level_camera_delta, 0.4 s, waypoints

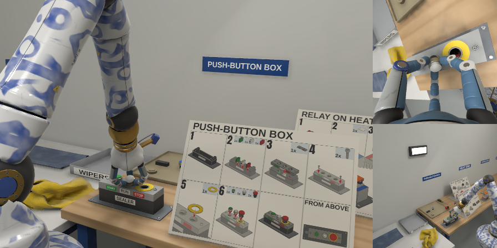R -153 383 911, -2 86 52, 15 51 -84, 24, tips 0 -20 146, 18 9 146, -18 9 146. Base. Camera 468, 1 23 97, 100 -3 0

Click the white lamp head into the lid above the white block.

R501494505471501499485t500510496i486493494m513493494 B500500500
